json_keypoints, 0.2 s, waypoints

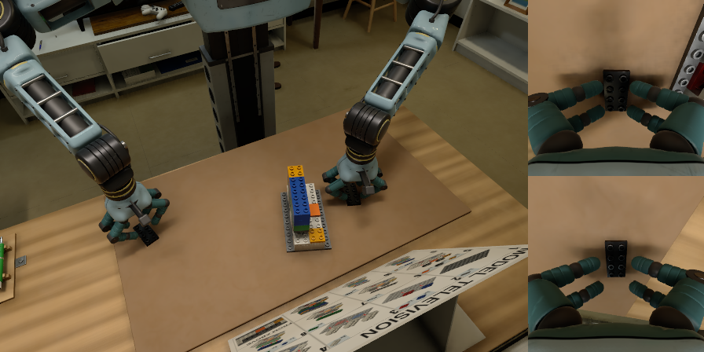R 371 -406 35, 0 0 -100, 33 -94 0, 34, tips 19 -25 109, 19 25 109, -19 25 109, -19 -24 109. L 470 69 11, 0 0 -100, -32 -95 0, 29, tips 19 23 109, 19 -22 109, -19 -22 108, -19 22 109. Base. Camera 879 -294 682, -62 22 -75, 39 92 -5
{"right": {"points": [371.5, -406.3, 154.7, 362.2, -381.1, 34.7, 380.1, -431.6, 34.7], "thumb": [18.6, -24.8, 109.0], "index": [18.6, 25.0, 109.4], "middle": [-18.6, 24.9, 109.1], "ring": [-18.6, -24.0, 108.8]}, "left": {"points": [470.4, 68.6, 130.8, 462.2, 45.7, 10.7, 477.9, 92.0, 10.8], "thumb": [18.6, 22.9, 108.8], "index": [18.6, -22.2, 108.6], "middle": [-18.6, -22.3, 108.3], "ring": [-18.6, 22.0, 108.7]}, "base": [0.0, 0.0, 0.000]}

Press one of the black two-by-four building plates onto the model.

{"right": {"points": [371.4, -406.4, 154.6, 362.1, -380.9, 34.6, 380.1, -431.8, 34.6], "index": [18.6, 25.0, 109.8], "middle": [-18.6, 24.3, 109.2], "ring": [-18.6, -24.1, 108.7]}, "left": {"points": [470.3, 69.3, 124.2, 461.3, 43.7, 4.3, 478.8, 94.2, 4.1], "thumb": [18.6, 25.2, 109.7], "index": [18.6, -25.0, 109.5], "middle": [-18.6, -25.1, 109.3], "ring": [-18.6, 24.7, 109.7]}}
